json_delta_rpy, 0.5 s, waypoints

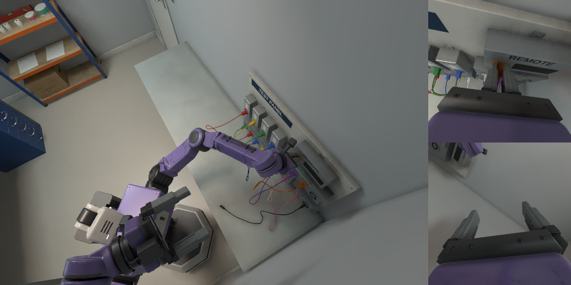R 402 58 785, 71 69 -16, -43 60 68, 94. L 654 391 409, 55 49 -67, 67 -74 0, 15. Base. Camera 510 17 1235, -21 41 -89, 97 23 -12

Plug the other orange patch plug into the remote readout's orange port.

{"right": {"position": {"x": 4.0, "y": 3.5, "z": -1.3}, "rotation": {"roll": -0.6, "pitch": 0.3, "yaw": 0.0}}, "left": {"position": {"x": -0.9, "y": 0.1, "z": -3.3}, "rotation": {"roll": 0.2, "pitch": 0.2, "yaw": 0.5}, "grip": 0.00}, "base": {"forward": -0.1, "left": 0.0, "turn_left": 0.0}}
